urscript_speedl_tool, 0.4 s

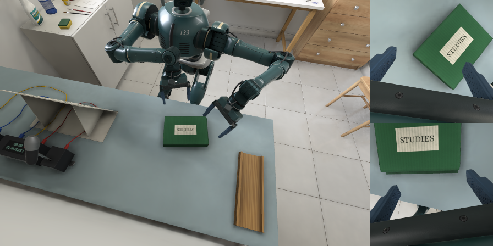R -30 639 499, 8 94 -33, -98 1 -19, 110. L 136 628 355, -51 83 -23, -51 -8 86, 110. Base. Camera 790, 2 87 50, 100 -2 0

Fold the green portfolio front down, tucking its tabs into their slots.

halt
